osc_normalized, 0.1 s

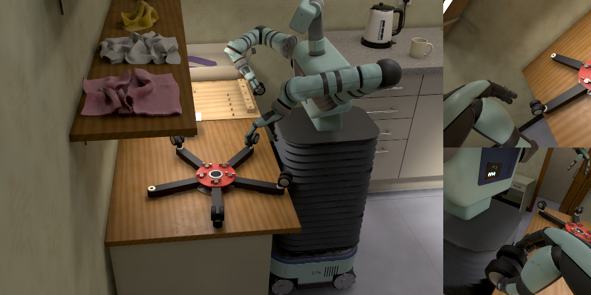R 247 -200 186, -51 -3 -86, 0 100 -4, 38, tips 13 14 104, 20 64 105, 5 64 105. L 360 467 312, 0 0 -100, -98 -18 0, 81, tips 13 10 103, 18 -89 104, 3 -90 105. Base. Camera 640 1760 1123, -10 -84 -54, -99 11 0

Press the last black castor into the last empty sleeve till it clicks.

[0.000, 0.000, 0.000, 0.000, 0.000, 0.000, 0.42, 0.000, 0.000, 0.000, 0.000, 0.000, 0.000, 0.000, 0.000, 0.000, 0.000, 0.000, 0.000, 0.000, 0.000, 0.000, -1.00, 0.000, 0.000, 0.000, 0.000, 0.000, 0.000, 0.000, 0.000, 0.000, 0.003, 0.189, 0.000]
